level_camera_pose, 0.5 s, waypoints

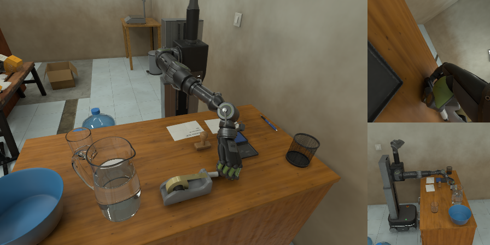R 159 529 453, -31 94 -16, 31 -6 -95, 9, tips 18 32 97, 21 64 97, 7 50 70, -12 46 64, -26 44 58. Camera 531, 2 57 82, 100 -4 0
R540632363469594484531494405009t500500500i500500500m500500500r500500500l500500500

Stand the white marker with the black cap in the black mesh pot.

R539619370473595484530493405000t503513494i502490494m500499495r500500496l501500497
